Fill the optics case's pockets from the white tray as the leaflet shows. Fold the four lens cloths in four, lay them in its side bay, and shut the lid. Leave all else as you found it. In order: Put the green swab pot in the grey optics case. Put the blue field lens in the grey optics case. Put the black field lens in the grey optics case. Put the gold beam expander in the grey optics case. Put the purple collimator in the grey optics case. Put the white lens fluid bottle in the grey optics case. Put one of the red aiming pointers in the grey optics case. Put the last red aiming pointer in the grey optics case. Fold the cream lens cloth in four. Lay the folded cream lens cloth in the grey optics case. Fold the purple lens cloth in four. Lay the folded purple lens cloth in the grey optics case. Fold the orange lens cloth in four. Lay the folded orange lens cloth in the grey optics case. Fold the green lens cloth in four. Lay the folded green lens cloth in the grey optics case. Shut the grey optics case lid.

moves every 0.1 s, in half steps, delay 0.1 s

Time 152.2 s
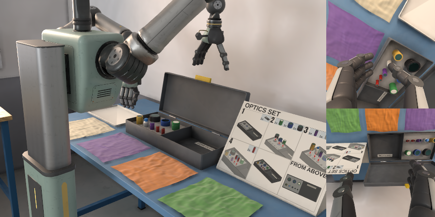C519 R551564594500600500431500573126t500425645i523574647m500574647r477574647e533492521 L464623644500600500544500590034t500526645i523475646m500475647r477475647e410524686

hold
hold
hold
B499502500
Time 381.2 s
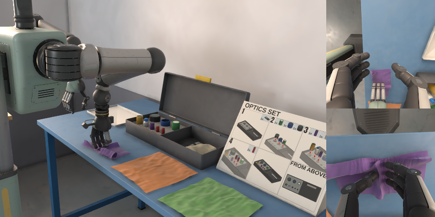C519 R436662602499600501433499574015t500485642i523518645m500518645r477518645e491558566 L397631644500600500576500565052t500535645i523466647m500466647r477466647e340534680

Rt500504500i500496500m500497500r500496500
Rt500504499i500496500m500496500r500496500
Rt500504499i500496500r500496500
Rt500504499i500496499m500496499r500496499
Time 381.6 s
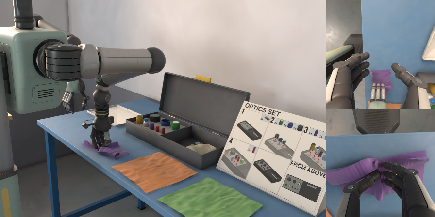C519 R436662602499600501433499574006t500490641i523513645m500513645r477513645e491558566 L397631644500600500576500565052t500535645i523466647m500466647r477466647e340534680

Rt500504499
Ri500497500m500497500r500497500
R500498497t500503500r500498500
Ri500498500m500498500r500498500
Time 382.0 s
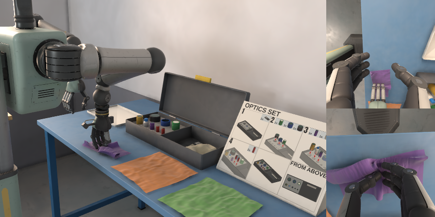C519 R436662602499600501433499574000t500493641i523510645m500511645r477510645e491558566 L397631644500600500576500565052t500535645i523466647m500466647r477466647e340534680

R500496497t500503500i500497500m500497500r500498500
Ri500497499m500496499r500497499
Rt500503499r500497500
R499498498t500504499i500498500m500495499
hold
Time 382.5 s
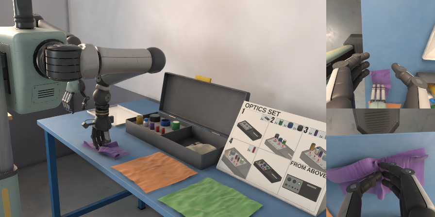C519 R436662602499600501433499574000t500494641i523507644m500511646r477507645e491557566 L397631644500600500576500565052t500535645i523466647m500466647r477466647e340534680

Ri500498500r500499500
Rt500504498m500494498r500498499
Ri500498500r500498500
hold
Rt500504499
Rt500505499m500493498
hold
R499496496t500505498i500499499r500499499
R500490497i500498499m500492497r500498499
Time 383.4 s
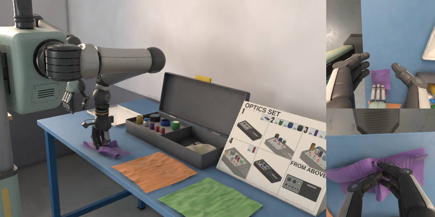C519 R436662602499600501433499574000t500495642i523505645m500511647r477505645e491557566 L397631644500600500576500565052t500535645i523466647m500466647r477466647e340534680

R500484497m500491497
R500476497t500505498r500499500e500478503
R499468498
R499466498499500498500
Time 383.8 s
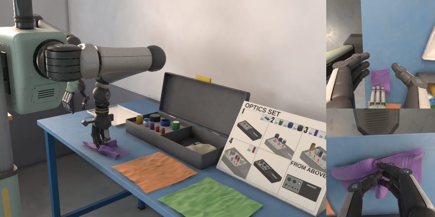C519 R436658602499600501433499574000t500495642i523503644m500511647r477503644e491553566 L397631644500600500576500565052t500535645i523466647m500466647r477466647e339535680

R502466499t500506497r500499500
R500466497
R502464496
R503464498
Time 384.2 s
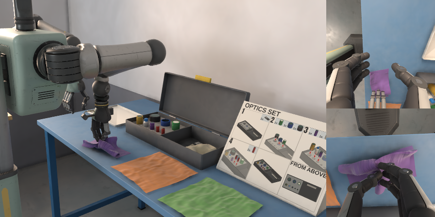C519 R436650602500600500433499574000t500496642i523503644m500511647r477503644e491548565 L397631644500600500576500565052t500535645i523466647m500466647r477466647e339534680

R504464499e496458498
R506460498e493444498
R506458498e498454491
R509458498i500499500e505468486
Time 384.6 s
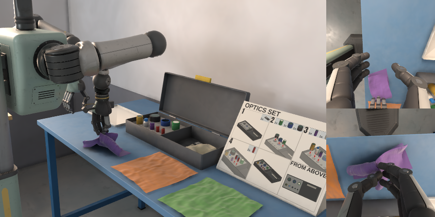C519 R437642602500600500433500574000t500496642i523503644m500511647r477502644e491538564 L397631644500600500576500565052t500535645i523466647m500466647r477466647e339534680

R510456497e505470484
R513454497e502466483
R513458497e498460484
R509466498e493456488
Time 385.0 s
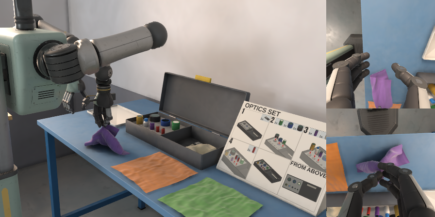C519 R439633602500600501433499574000t500496642i523503644m500511647r477502644e492530560 L397631644500600500576500565052t500535645i523466647m500466647r477466647e339534680

R505476496499500498500e495472494
Re499490498
R502496499
hold
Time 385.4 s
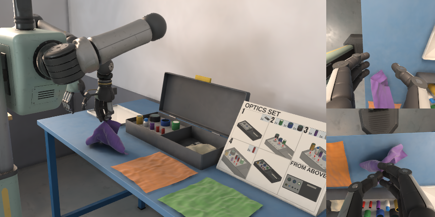C519 R440628602500600500433500574000t500496642i523502644m500511647r477502644e491526559 L397631644500600500576500565052t500535645i523466647m500466647r477466647e339534680

L500498497
hold
hold
hold
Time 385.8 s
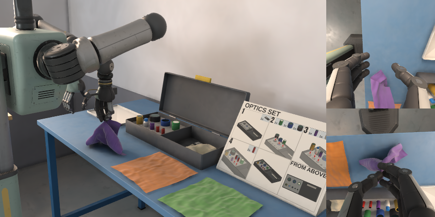C519 R440628602500600500433500574000t500496642i523502644m500511647r477502644e491526559 L397631644500600500576500565052t500535645i523466647m500466647r477466647e339534680

hold
hold
R495502491501498502500 L504502489498500501500
R489506486501494502500 L508506481498500504500
R484508479500490500500 L512510473496500505500
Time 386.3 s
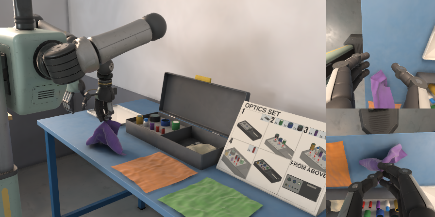C519 R440629602500600500432500573000t500496642i523502644m500511647r477502644e491526559 L398631644500600499576501565052t500535645i523466647m500466647r477466647e340534680

R482512473500488500500 L514512466496500505500
R479514473500488500500 L513514465496500505500
R479512473500488500500e495502509 L515514463495500506500e548502496
R480512475500488500500 L515514463494500505500e546502495
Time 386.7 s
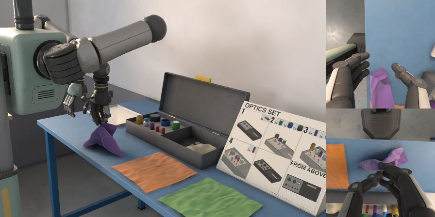C519 R435632597500600500426500567000t500496642i523502644m500511647r477502644e490528561 L401635637495600496576506565052t500535645i523466647m500466647r477466647e352535680

R480514475500488500500 L514514466494500505500
R479516476500488500500 L514514466495500506500
R479516476500488500500 L514514466495500506500
R479516476501490502500 L514516466496500505500
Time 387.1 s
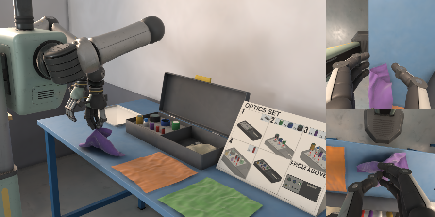C519 R431635592500600500420500560000t500496642i523502644m500511647r477502644e489530564 L404638629490599492575513564052t500535645i523466647m500466647r477466647e362537679

R480518475501490502500 L514518469495500504500
R482518476500490500500 L514520472495500504500
R481518479500490500500 L512522476
R481518479500490500500 L513524480
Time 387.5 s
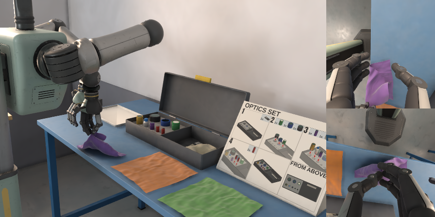C519 R427639587500600500415500553000t500496642i523502644m500511647r477502644e487534567 L407643623487598489575518564052t500535645i523466647m500466647r477466647e370541677

R482520476500490500500 L511526481
R482520476500490500500 L511528484
R481520479500490500500 L511528484
R483522481500490500500 L511528484
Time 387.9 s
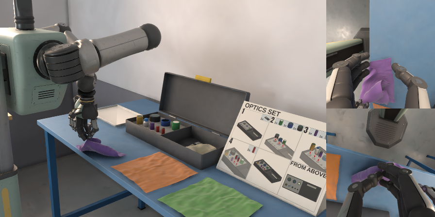C519 R423644583500600500411500546000t500496642i523502644m500511647r477502644e485538571 L410649620487598489575518564052t500535645i523466647m500466647r477466647e376546675

R484522482500490500500 L512528486
R485524481500490500500e488516514 L510526487
R485526481502490499500 L509524488
R485526484502490499500 L507522489
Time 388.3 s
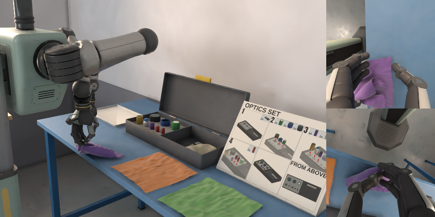C519 R420649580500600500408500540000t500496642i523502644m500511647r477502644e483541573 L412655617487598489575518564052t500535645i523466647m500466647r477466647e379550674

R486526485500490500500 L505520491e515510493
R489528486500490500500 L502518493
R489528486501490502500 L502514496
R490522487501492502500t500505498 L500510497
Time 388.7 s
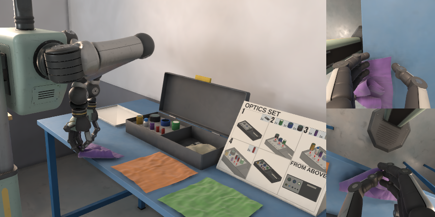C519 R417655577500600500406500533000t500496642i523502644m500511647r477502644e480546577 L413659616487598489575517564052t500535645i523466647m500466647r477466647e382552673

R494514492500496500500 L500506497
R496506495500498500500
L498504497t500502500
Ri500499500 Lt500503500
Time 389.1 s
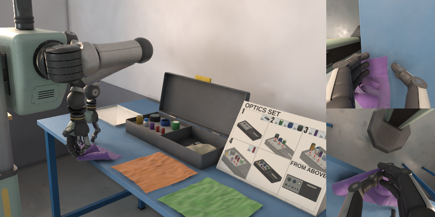C519 R416659575500600500404500529000t500496642i523502644m500511647r477502644e479550578 L414661616487599489575517564051t500534645i523466647m500466647r477466647e383553673

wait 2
Rm500490497 Lt500503501
Rt500505498 Lt500504501
Rr500499500 L500496497
L503490498t500501501i500501500m500501500r500501500
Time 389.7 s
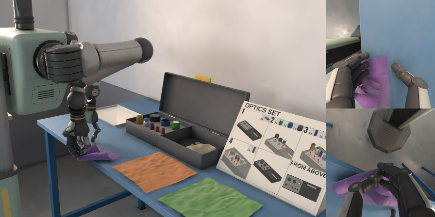C519 R416659575500600500404500529000t500497642i523502644m500511648r477502644e479550578 L414660616487599489575517564053t500536645i523466647m500466647r477466647e382553673

Rt500506497 L508484497t500496500i500502500m500502500r500502500
Ri500499500m500490496 L510480497t500491498i500504499m500504499r500504499
Rt500505498r500499500 L516482498503498498500t500499500i500502500m500502500r500502500
L522484498508494494500t500498500i500503500m500503500r500503500
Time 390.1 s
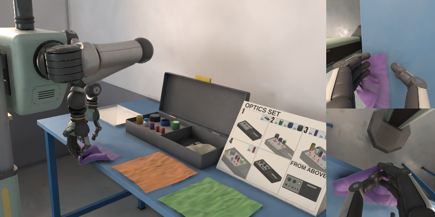C519 R416659575500600500404500529000t500498642i523501644m500510648r477501644e479550578 L416657616488599489575516565046t500532644i523469646m500469646r477469646e384551672

L525488496513488487500t500498500i500501500m500501500r500501500
L528490496517484482500t500493499i500503499m500503499r500503499
Rt500505498m500490496 L530494497519484483500t500498500i500503500m500503500r500503500
L525498496515488486500t500498500i500502500m500502500r500502500
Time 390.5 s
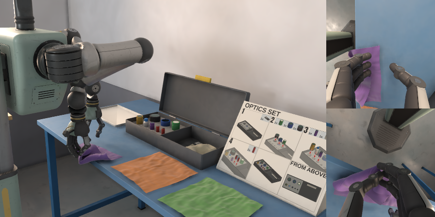C519 R416659575500600500404500529000t500498642i523501644m500510648r477501644e479550578 L423655616500600501568500573040t500529644i523471646m500471646r477471646e388550669

Lt500501501i500500501m500500501r500500501
Ri500499500r500499500 Lt500498500i500501500m500501500r500501500
Lt500500501
L499500498502498499500t500498500i500503500m500503500r500503500
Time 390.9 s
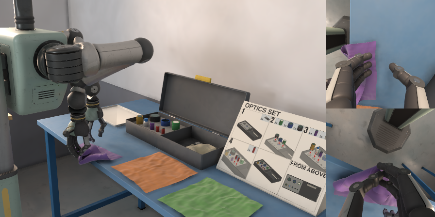C519 R416659575500600500404500529000t500498642i523500644m500510648r477500644e479550578 L424655616502600503567496574039t500529645i523472646m500472646r477472646e389550669

L502504499505496496500i500501500m500501500r500501500
Rt500505498 L503510500506496495500t500494499i500503500m500503500r500503500
L503514500508494491500t500498500
L503514500508492491500t500497500
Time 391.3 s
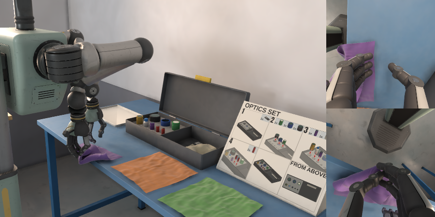C519 R416659575500600500404500529000t500498642i523500644m500510648r477500644e479550578 L425657616505600507564492576034t500526645i523474646m500474646r477474646e391550668

Rt500506497 L502512499506494495500t500501500
Rm500489496 L502510499503498498500
L500510500502500499500
L500508500
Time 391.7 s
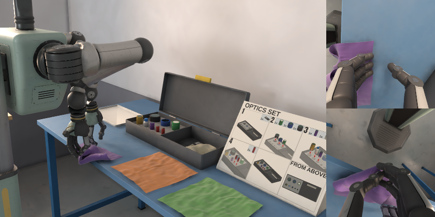C519 R416659575500600500404500529000t500499642i523500644m500510648r477500644e479550578 L425660617509599511561486578033t500526645i523476646m500475646r477476646e393553666

L499506498
hold
L499500498
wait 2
R500488497t500504498m500490496
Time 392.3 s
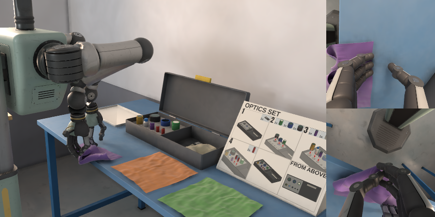C519 R416659575500600500404500529000t500499642i523500644m500510648r477500644e479550578 L425661617509599511561486578033t500526645i523476646m500476646r477476646e393554666

R504476495t500501500i500503501m500492497r500503501
R506466495t500492502i500509502m500498498r500509502 Li500499501
R508460494t500493502i500507502m500497498r500507502
R512462496500496500500t500491502i500508502m500501499r500508502 Lm500499501
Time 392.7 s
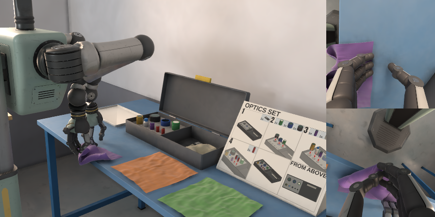C519 R417653575500600500404500529000t500495643i523505645m500510648r477505645e481544576 L425661617509599511561486578033t500526645i523476646m500476646r477476646e393554666

R516468498500490500500t500495501i500503501m500499499r500503501
R521476501500480497500t500494501i500505501m500503500r500505501
R525484503500472497500t500497501i500502500m500501500r500502500
R528488506500468497500t500495500i500505500m500505500r500505500
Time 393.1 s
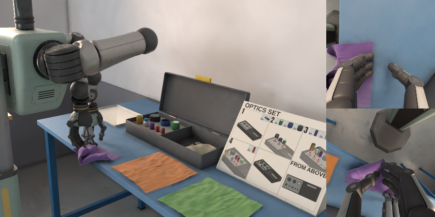C519 R421647574500600501402500521003t500489645i523509647m500510647r477509647e483540573 L426661617508599511561486578033t500526645i523476647m500476647r477476646e393554666

R530492507500468497500t500498500i500501500m500501500r500501500 Li500498500
R532492508500468497500t500496500i500504500m500504500r500504500 Lm500499499
R532492508500468497500t500493500i500507500m500507500r500506500e516480475
R532494508500468497500t500490500i500510500m500510500r500510500
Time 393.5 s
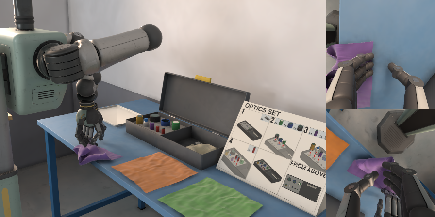C519 R428645577502600501400502494011t500485645i523514647m500514647r477514647e488535566 L426661617508599511561486578033t500526645i523476646m500476646r477476646e393554666

R529494508502468496500t500490500i500510500m500510500r500510500
R530492507502468496500 Lm500500501
R532492508500468497500 Li500498501
R532494508500468497500
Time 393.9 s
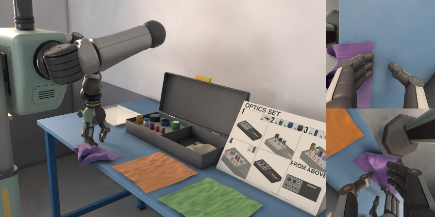C519 R436644579504600502405505469031t500475645i523524647m500524647r477524647e492532561 L426661617509599511561486578034t500526645i523476646m500475646r477476646e393554666

R530494510500468497500
R530496512500468497500
R532500516502470496500
R532504518504474495500
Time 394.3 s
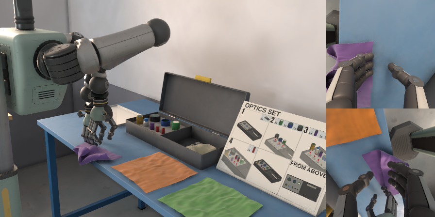C519 R443643581505600503415506447033t500474645i523525647m500525647r477525647e495531555 L426661617508599511561486578033t500526645i523475647m500475647r477476646e393554666

R532506521504476495500e509496485
R531508524503476498500e508498484
R534510527503478498500
R532512528505478496500
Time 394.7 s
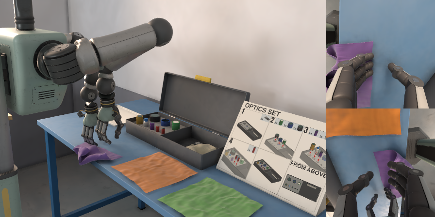C519 R450645587507600507427510433033t500474645i523525647m500525647r477525647e497531552 L426661617508599511561486578033t500526645i523475647m500475647r477476646e393554666

R532512526504478495500
R524510522502484496500
R515506513503490498500 Li500499501
R506502505502494499500
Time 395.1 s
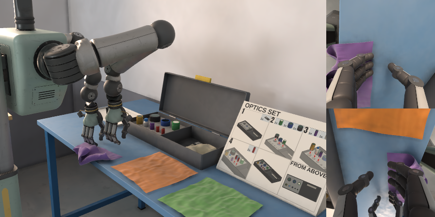C519 R456647592509599510436513424033t500474645i523525647m500525647r477525647e498532551 L426661617508599511561486578033t500526645i523475647m500475647r477476646e393554666

hold
Lm500501499
hold
Lm500501500
Lm500499500
R498498501 Li500498500
Lm500499500
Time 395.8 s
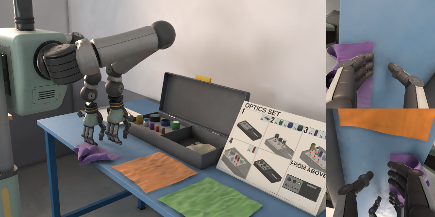C519 R458648592509599510439514422033t500474645i523525647m500525647r477525647e498532550 L426661617508599511561486578033t500526645i523476647m500476646r477476646e393554666

R497498500
hold
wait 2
R496506498
R495512496
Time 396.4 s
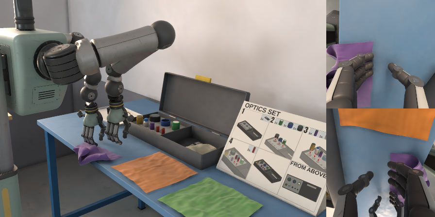C519 R457648593509599510439514422033t500474645i523525647m500525647r477525647e498533551 L426661617508599511561486578033t500526645i523475646m500476646r477476646e393554666

R494520495
R491524495 Li500498501
R489526493 L499502498
R489524493
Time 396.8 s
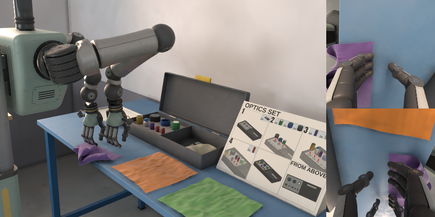C519 R456652592509599510438514422033t500474645i523525647m500525647r477525647e498536552 L426661617508599511561486578033t500526645i523475646m500476646r477476646e393554666

R491522495
R492522496
R494520495
R495518496 Lr500499500
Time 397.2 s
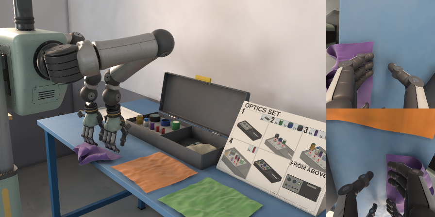C519 R455657591509599510439514422033t500474645i523525647m500525647r477525647e498540554 L425661617508599511561486578033t500526645i523476646m500476646r477476646e393554666

R496514498e498508507
R498512497
R499508498
R499504498
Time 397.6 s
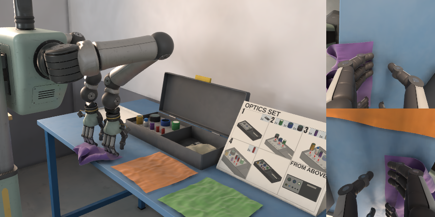C519 R454661590509599510439514422033t500474645i523525647m500524647r477524647e498543556 L425661617508599511561486578033t500526645i523476646m500476646r477476646e393554666

hold
hold
R495502496 L498502497
R491502492502502499500 L495502494502502499500
R486500485502506499500 L490502490500506500500i500497502r500500501
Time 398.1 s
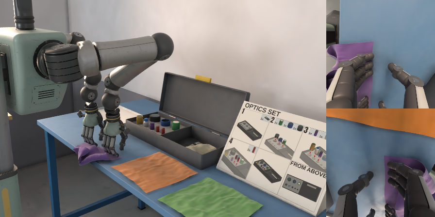C519 R454661590509599510438514422032t500474645i523524646m500524646r477524646e497543556 L425661616508599511562486578033t500526645i523476646m500476646r477476646e393554666

R483500481500506500500 L487502487500506500500i500496502
R480500480500506500500r500502501 L486502485500506500500m500500501
R480500480500506500500m500502501 L486502485500506500500i500495501
R481500479500506500500 L486502485499506498500i500494501r500498500
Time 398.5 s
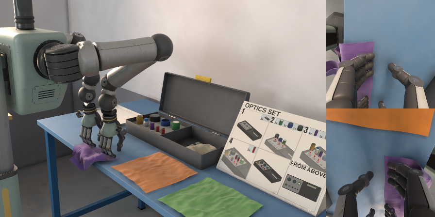C519 R450661587509599510435514425032t500474645i523524646m500524646r477524646e497545558 L423661614509599510565486575033t500526645i523477647m500476646r477477647e394554665

R483500481500506500500i500502501 L486502485500506497500
R483500481500506500500r500502501 L486502485502506499500m500499500r500498500
R483502481500506500500m500502500 L486502485500506500500r500499500
R483502481500506500500m500502500 L487502487500506500500i500495501
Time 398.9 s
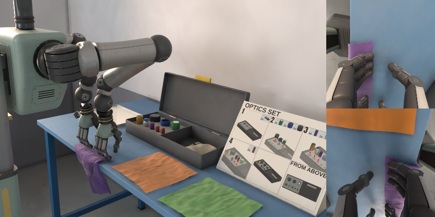C519 R447661583510599510432514428032t500474645i523524647m500524647r477524647e496545559 L421661612510599510568486572032t500526645i523476647m500477647r477476647e395555665

R480502480500506500500 L487502487500506500500i500495501
R480502480500506500500m500502500r500503500 L486502485500506500500m500498500
R483500481500506500500e488504517 L486502488500506500500
R485500484 L489502489
